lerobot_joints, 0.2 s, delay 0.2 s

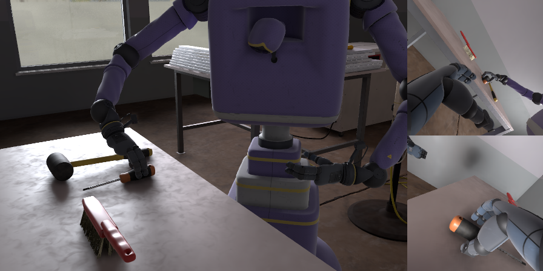R joints 27 57 -45 79 114 -38 -60, 466 -343 726, -1 27 -96, 73 66 18, 52, tips 17 6 106, 26 74 107, 7 74 107. L joints 25 35 -71 67 -4 56 130, 339 93 739, -41 -90 14, -90 42 9, 83, tips 17 11 104, 26 -92 107, 7 -92 107. Torso joints 324. Camera 1377 99 1142, -92 -25 -31, -26 97 -2
{"right_j1.pos": 26.7, "right_j2.pos": 56.8, "right_j3.pos": -45.1, "right_j4.pos": 79.1, "right_j5.pos": 113.5, "right_j6.pos": -37.7, "right_j7.pos": -59.7, "right_grip.pos": 63, "right_thumb_x.pos": 16.8, "right_thumb_y.pos": 6.5, "right_thumb_z.pos": 105.9, "right_index_x.pos": 26.3, "right_index_y.pos": 73.8, "right_index_z.pos": 106.9, "right_middle_x.pos": 7.2, "right_middle_y.pos": 73.8, "right_middle_z.pos": 106.9, "left_j1.pos": 25.0, "left_j2.pos": 34.5, "left_j3.pos": -70.6, "left_j4.pos": 66.7, "left_j5.pos": -4.0, "left_j6.pos": 56.2, "left_j7.pos": 130.1, "left_grip.pos": 100, "left_thumb_x.pos": 16.8, "left_thumb_y.pos": 10.8, "left_thumb_z.pos": 104.2, "left_index_x.pos": 26.3, "left_index_y.pos": -91.7, "left_index_z.pos": 106.6, "left_middle_x.pos": 7.2, "left_middle_y.pos": -91.7, "left_middle_z.pos": 106.6, "t1.pos": 324.0}

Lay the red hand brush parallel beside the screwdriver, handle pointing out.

{"right_j1.pos": 29.6, "right_j2.pos": 65.7, "right_j3.pos": -44.8, "right_j4.pos": 89.9, "right_j5.pos": 112.3, "right_j6.pos": -38.7, "right_j7.pos": -49.4, "right_grip.pos": 62, "right_thumb_x.pos": 16.9, "right_thumb_y.pos": 6.6, "right_thumb_z.pos": 105.9, "right_index_x.pos": 26.3, "right_index_y.pos": 74.1, "right_index_z.pos": 106.9, "right_middle_x.pos": 7.2, "right_middle_y.pos": 73.3, "right_middle_z.pos": 106.9, "left_j1.pos": 25.0, "left_j2.pos": 34.6, "left_j3.pos": -70.6, "left_j4.pos": 66.9, "left_j5.pos": -4.0, "left_j6.pos": 56.1, "left_j7.pos": 130.1, "left_grip.pos": 100, "left_thumb_x.pos": 16.7, "left_thumb_y.pos": 10.8, "left_thumb_z.pos": 104.2, "left_index_x.pos": 26.3, "left_index_y.pos": -91.7, "left_index_z.pos": 106.6, "left_middle_x.pos": 7.2, "left_middle_y.pos": -91.7, "left_middle_z.pos": 106.6, "t1.pos": 323.5}
